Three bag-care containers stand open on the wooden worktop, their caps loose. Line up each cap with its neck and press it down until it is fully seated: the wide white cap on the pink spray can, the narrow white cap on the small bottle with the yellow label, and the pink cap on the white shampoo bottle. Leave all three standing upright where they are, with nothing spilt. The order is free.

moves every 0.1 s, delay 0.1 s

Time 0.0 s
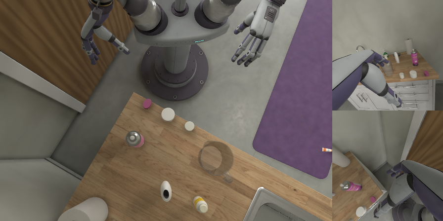C580 R457688326539578451410544498106t516488636i528615637m506616638r482616634 L560693336460588475513532594106t517512636i528385637m506384638r482384634

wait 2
Rr501490502
Rr504459498
Rr506431479
Rr505433459
Rr503460465
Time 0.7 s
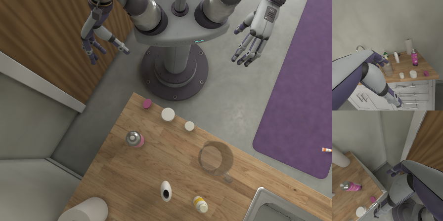C580 R457688326539578451410544498106t516488636i528615637m505616638r486573632 L560693336460588475513532594106t517512636i528385637m505384638r482384634

Rr501484475
Rr500495488
Rr500497492
R498508495500498497500t500506501i499494501m500494500
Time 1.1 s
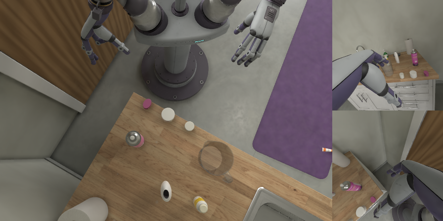C580 R457688326539578451410544498106t517488636i528615637m505616638r489532592 L560693336460588475513532594106t517512636i528385637m505384638r482384634

R496521486500495493500t500511501i499489501m500488500
R494531480500493489500t500512501i499488500m500488500
R493536478498491487500t500512500i499490499m500488500
R492536480495491487500t500512500i499490500m500488500
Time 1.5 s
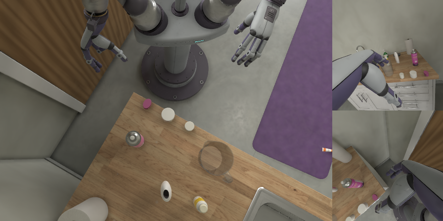C580 R456695321549574454415552492090t517498637i527604638m506605638r489531588 L560693336460588475513533594106t517512636i528385637m506384638r482384634

R492532483492491488500t500511500i499488500m500488500
R493528485489492489500t500501500i500499500m500499500
R494526487486493491500t500510500i500495500m500496499r500499498
R496522490484494493500t500501500i500497500m500497500r500500499
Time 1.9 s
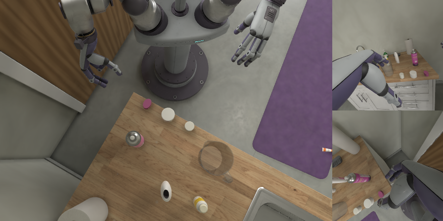C580 R454709313568558455428565475066t517510637i526593638m506593638r489531588 L560693336460588475513532594106t517512636i528385637m505384638r482384634

R499519492483495495500t500503500m500495500r500500501
R502517494483496497500t500505500i500497500m500497500r500500501
R504516494482498499500t501520497i499491499m500491498r500499496
R506516494482500501500t500502500i500498500m500498500r500501500
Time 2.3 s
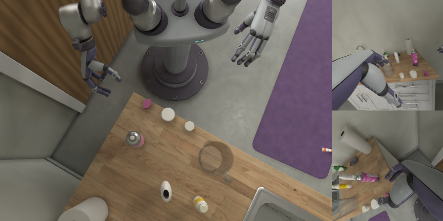C580 R454717309577540450437561453059t517514637i526590638m506589638r489530588 L560693336460588475513532594106t517512636i528385637m505384638r482384634

R508516495483501503500t500495500i500501500m500501501r500501501
R509514496487502503500t499490501
R509512496491503503500m500502500r500500501
R508511496494504504500
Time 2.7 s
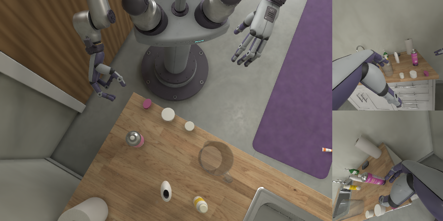C580 R458724306575528440434545439055t517516637i526588638m506588638r489531588 L560693336460588475513532594106t517512636i528385637m505384638r482384634

R508509496496504504500
R509509496496504504500
R513514495496506506500
R519522494497509509500
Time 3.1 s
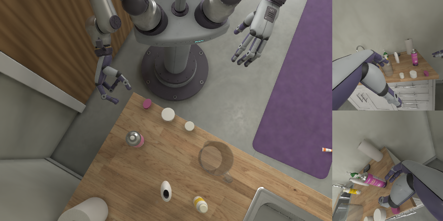C580 R461727304570528434429537440056t516515637i526588638m505588638r489531588 L560693336460588475513532594106t517512636i528385637m505384638r482384634

R520525494500512512500
R519524497502513513500
R518521499504513512500
R516518502505512512500
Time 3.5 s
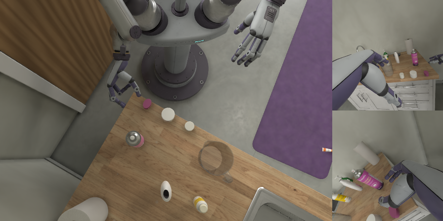C580 R469739301550539423413522455056t516515637i526588638m506588638r489531588 L560693336460588475513532594106t517512636i528385637m505384638r482384634

R515516505505512513500
R516514507505511513500
R515512509505511512500
R514510510505510511500
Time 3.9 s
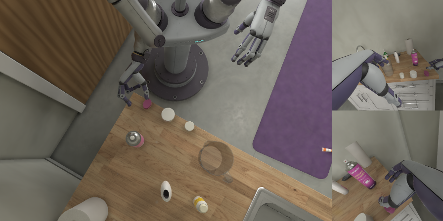C580 R475746303529551419405509471056t516515637i526588638m505588638r489531588 L560693336460588475513532594106t517512636i528385637m506384638r482384634

R514507511504509510500
R512506512503508509500
R510505510503507508500
R508503508502505507500
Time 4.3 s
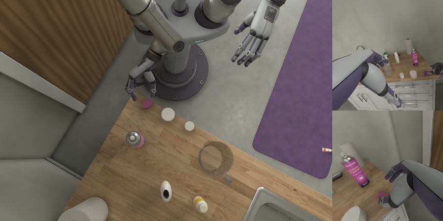C580 R480750308509560420401495485056t516515637i526588638m505588638r489531588 L560693336460588475513532594106t517512636i528385637m506384638r482384634

R505502505501503504500
R502501503
R501500501500501500500
R500500500
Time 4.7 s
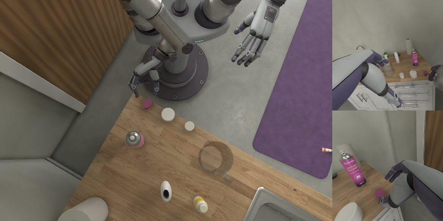C580 R482751311500562421401489491056t516515637i526588638m505588638r489531588 L560693336460588475513532594106t517512636i528385637m505384638r482384634

hold
hold
R502505492t500502500i500499500m500499500
R503511484t500505500i500495500m500495500
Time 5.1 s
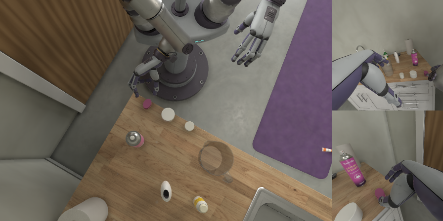C580 R482751311500562421401489491056t516515637i526588638m505588638r489531588 L560693336460588475513532594106t517512636i528385637m506384638r482384634

R503513482
R502513485t500503500i500499500m500499500
R501513489t500507499i500497500m500498500r500499497
R500511494t500501500i500498500m500499500r500500499
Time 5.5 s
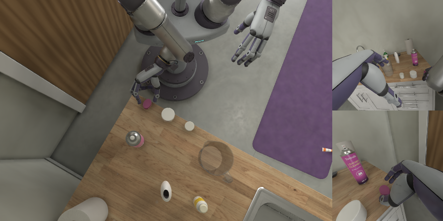C580 R483756304500562421401489491048t517519637i525584638m506584638r489531588 L560693336460588475513533594106t517512636i528385637m506384638r482384634

R500506498t500499500i500499500r500500501
R500502499i500501500
Rr500500501
hold
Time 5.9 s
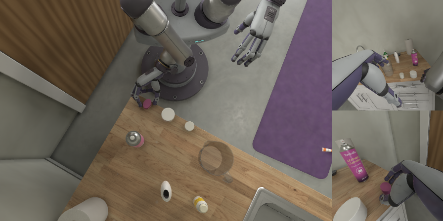C580 R483759302500562421401489491046t516520637i525583638m506583638r489531588 L560693336460588475513532594106t517512636i528385637m506384638r482384634

Rt500503500i500497500m500498500
Rt500505500i500495500m500496500
Rt500505500i500495500m500496500
Rt500504500i500495500m500496500
Rt500504500i500495500m500496500
